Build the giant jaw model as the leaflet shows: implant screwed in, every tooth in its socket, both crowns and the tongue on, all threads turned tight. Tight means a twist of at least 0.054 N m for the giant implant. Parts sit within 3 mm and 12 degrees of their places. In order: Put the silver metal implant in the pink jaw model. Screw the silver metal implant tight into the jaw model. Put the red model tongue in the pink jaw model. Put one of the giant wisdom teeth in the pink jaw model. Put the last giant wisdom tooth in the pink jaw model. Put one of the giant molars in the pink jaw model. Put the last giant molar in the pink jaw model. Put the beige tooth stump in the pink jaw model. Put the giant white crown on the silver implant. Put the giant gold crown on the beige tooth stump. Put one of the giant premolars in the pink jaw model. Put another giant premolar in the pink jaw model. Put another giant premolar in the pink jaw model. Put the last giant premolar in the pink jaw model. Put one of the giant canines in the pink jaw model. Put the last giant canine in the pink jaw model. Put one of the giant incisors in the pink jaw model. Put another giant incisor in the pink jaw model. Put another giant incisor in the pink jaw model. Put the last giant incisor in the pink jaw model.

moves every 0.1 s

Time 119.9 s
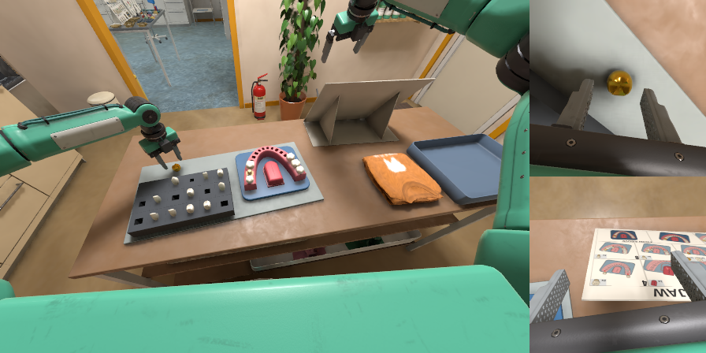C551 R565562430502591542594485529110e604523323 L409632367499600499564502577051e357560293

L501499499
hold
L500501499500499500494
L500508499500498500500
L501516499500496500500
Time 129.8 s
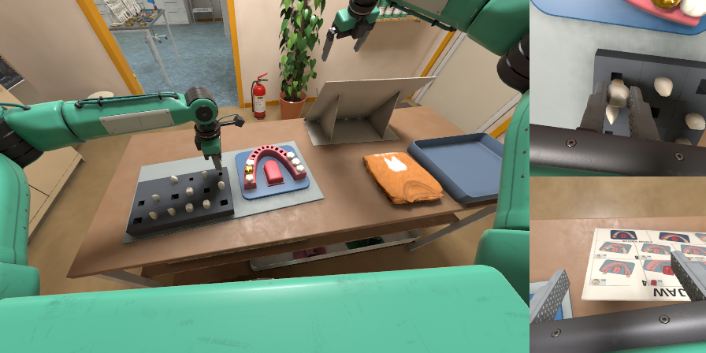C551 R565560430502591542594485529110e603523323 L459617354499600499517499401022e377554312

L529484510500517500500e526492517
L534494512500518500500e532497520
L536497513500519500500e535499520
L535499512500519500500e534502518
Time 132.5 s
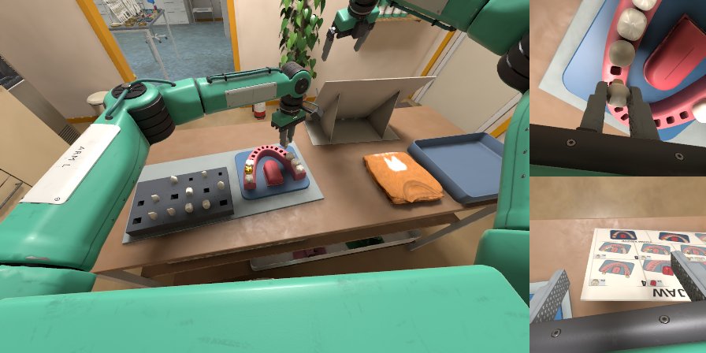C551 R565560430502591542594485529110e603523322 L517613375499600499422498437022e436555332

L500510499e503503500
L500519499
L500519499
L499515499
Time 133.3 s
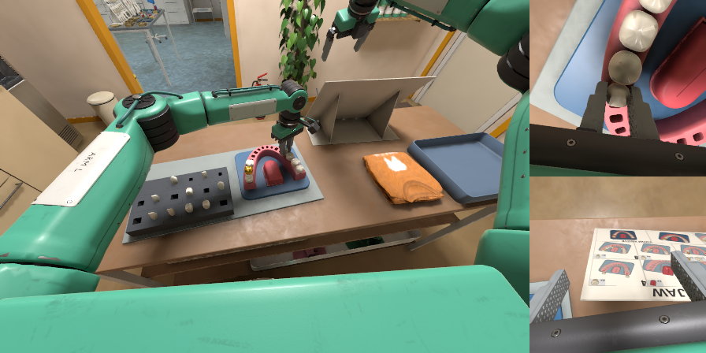C551 R565560430502591542594485529110e603523322 L518625375499600499422499437022e436561332

hold
L498501499500500500500
hold
hold
L499499499
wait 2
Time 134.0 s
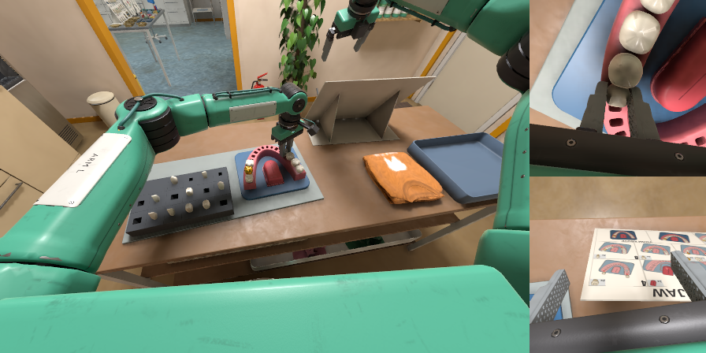C551 R565561430502591542594485529110e603523322 L518626375499600499422499437022e436562332

hold
L499499499500500500516
hold
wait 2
L499498499
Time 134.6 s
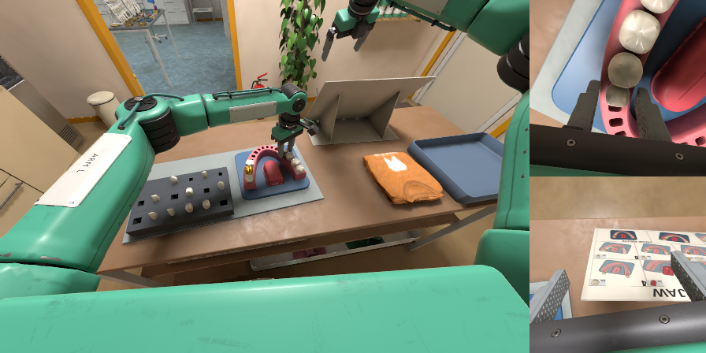C551 R565560430502591542594485529110e603523322 L518626375499600499422499437038e436562332

L498488498
L495475496500499500500
L486472488500493500500
L474480478500487500500
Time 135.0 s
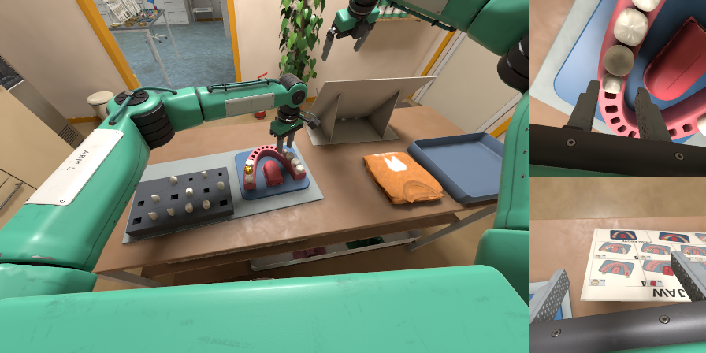C551 R565560430502591542594485529110e603523322 L515619373499600499425499434038e433558332

L466490471500483500500e458491496
L463497469500481500500
L463501468499481500500
L463502468499481500500
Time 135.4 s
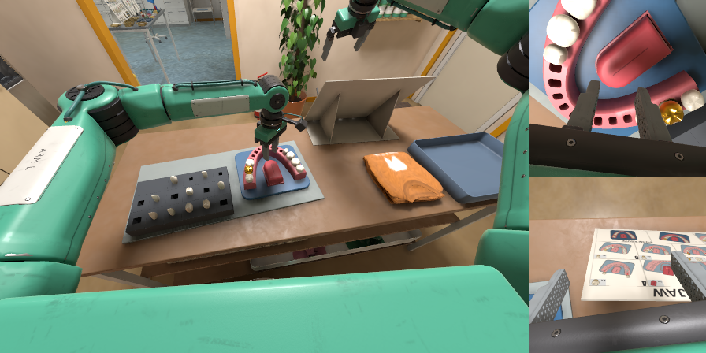C551 R565560430502591542594485529110e603523322 L501616362500600499444499417038e414555329

L462503468499481501500
L462503468499482501500
L462503468500482500500e461498485
L462503468500481500500e461498483
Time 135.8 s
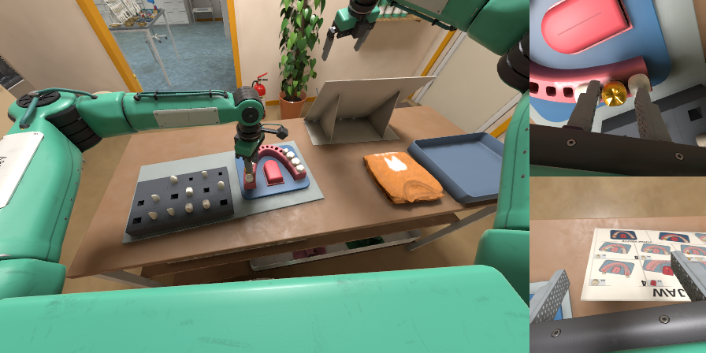C551 R565560430502591542594485529110e603523322 L486618349499600499468499405038e397555324

L462502467499481500500
L463502467499482501500
L463503468499482501500
L463503468499481500500
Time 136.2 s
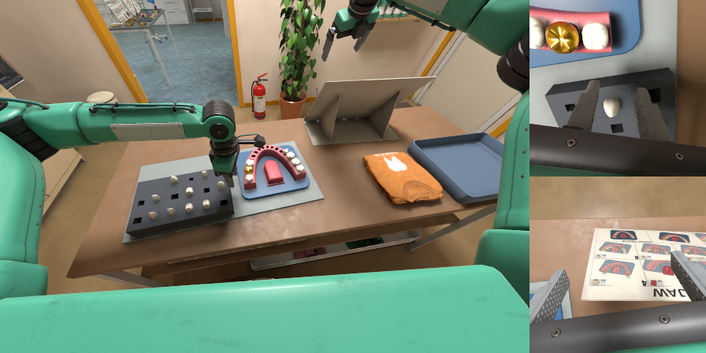C551 R565560430502591542594485529110e603523322 L470619335499600499494499400038e381555315

L463504468499481500500
L463504468500482501500
L468505472500485501500e471501474
L474505478500490500500
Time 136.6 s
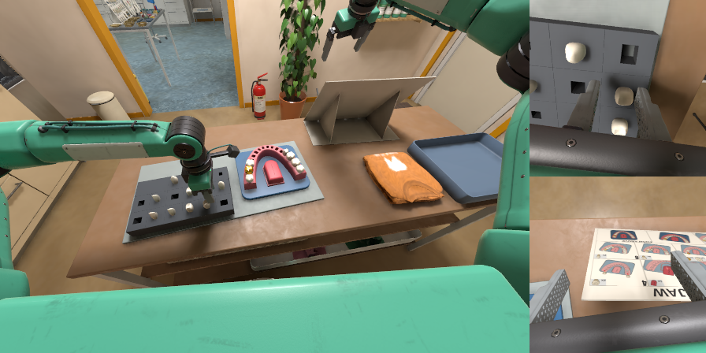C551 R565560430502591542594485529110e603523323 L456621323499600499520499402038e366557303

L484503487499495500500
L494501494
hold
L501499499
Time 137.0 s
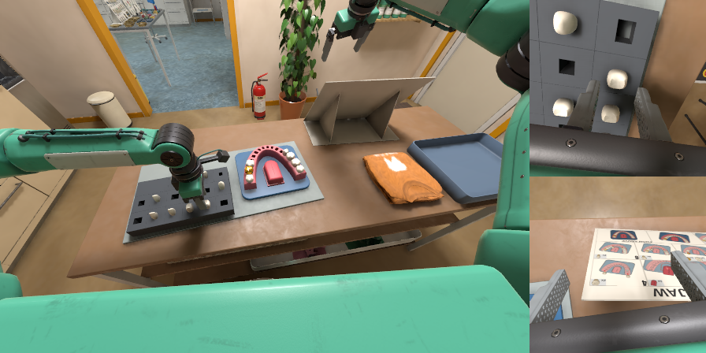C551 R565561430502591542594485529110e603523323 L452622320500600498524498403038e362557299

hold
hold
hold
L501500499
hold
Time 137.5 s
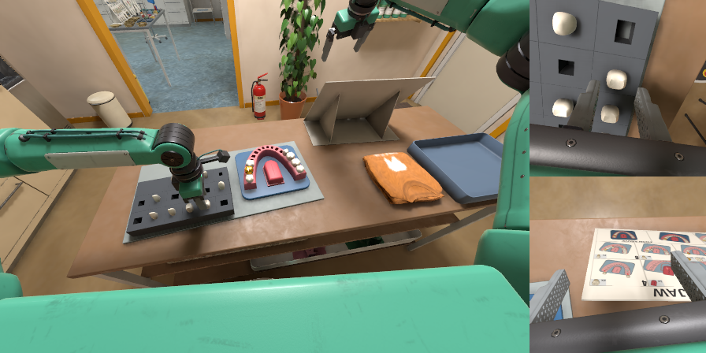C551 R565561430502591542594485529110e603523323 L452622320499600498524498403038e363557300

hold
hold
L500508500
L501517500
L501519500
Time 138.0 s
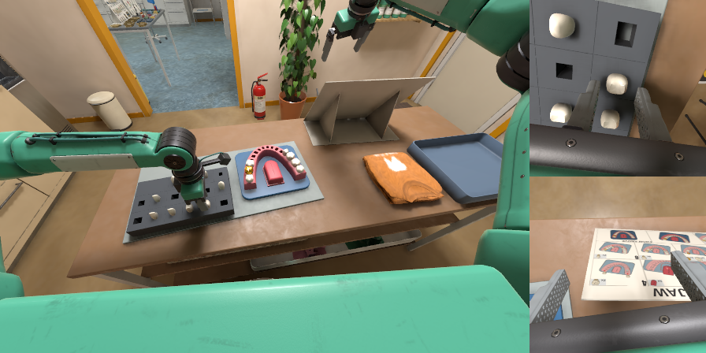C551 R565561430502591542594485529110e603523323 L452625320499600498524498403038e363559300

L501514500
L500507499
hold
hold
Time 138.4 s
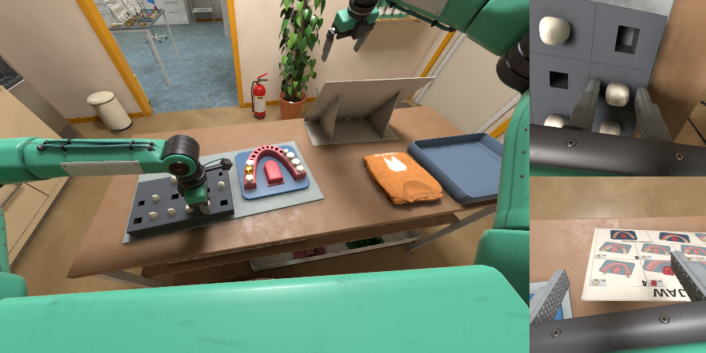C551 R565561430502591542594485529110e603523323 L452630320499600498524498403038e363561300

hold
L500499500501500500462
hold
L500500499
hold
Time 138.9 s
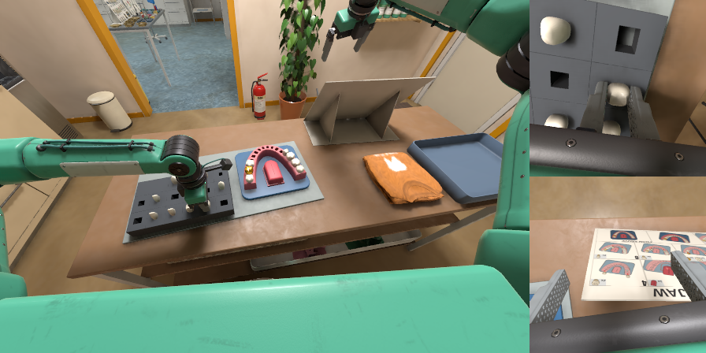C551 R565561430502591542594485529110e603523323 L452629320499600499524499403022e363561300

L500497499
L500484499
L501469500500498500500
L506461507500490500500e506478505
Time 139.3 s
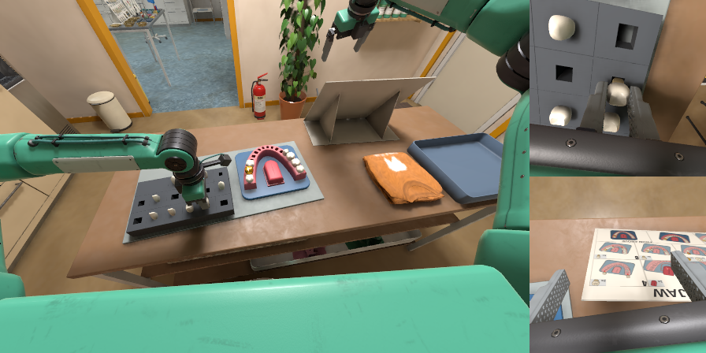C551 R565561430502591542594485529110e603523323 L452623320499600499525499403022e363559300

L513461516500481500500
L522473529500475500500
L528488539500473500500
L531496543500472500500
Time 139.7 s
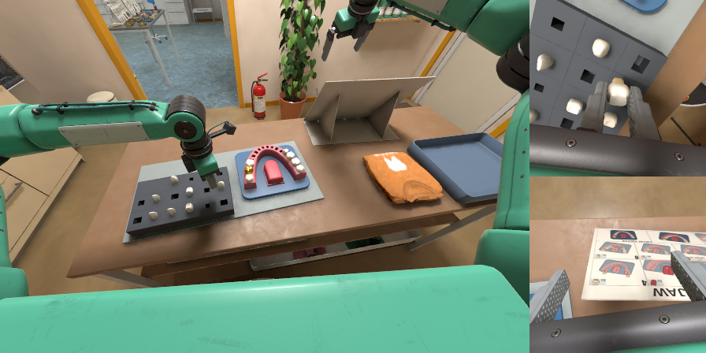C551 R565560430502591542594485529110e603523323 L461612332499600499555499417022e372552308

L531498543501471499500
L531498543502471499500e535498524
L531498544502471500500e537496523
L531498544501471500500e539499522
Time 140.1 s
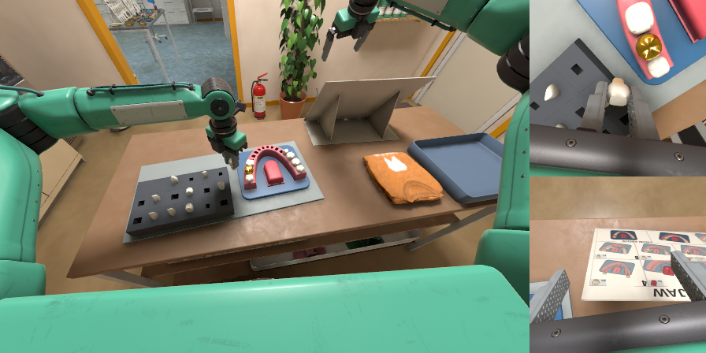C551 R565560430502591542594485529110e603523323 L474611350500600499585500447022e387551318

L530500542501472500500e540501520
L525501536501478500500
L519501528502484500500
R499498498 L511501515502491499500
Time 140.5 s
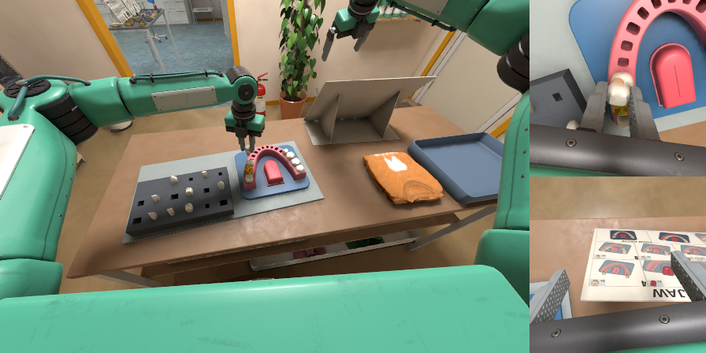C551 R565560430502591542594485529110e603523322 L484612366499600500597501477022e401551325

hold
L499500500
L498499499500500500500
L499501499
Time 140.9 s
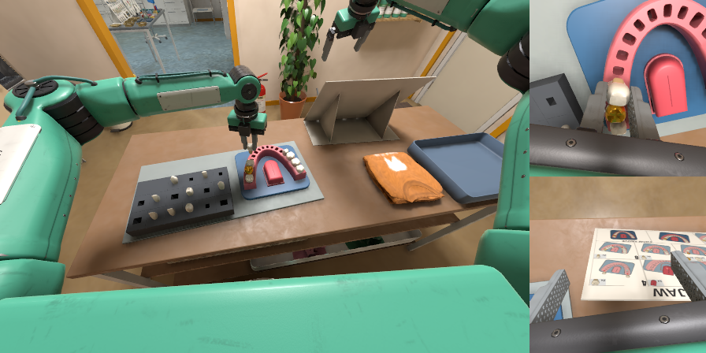C551 R565560430502591542594485529110e603523322 L485612367500600501598500480022e402551325

L500511500
L500521500
L499521499
L499515499
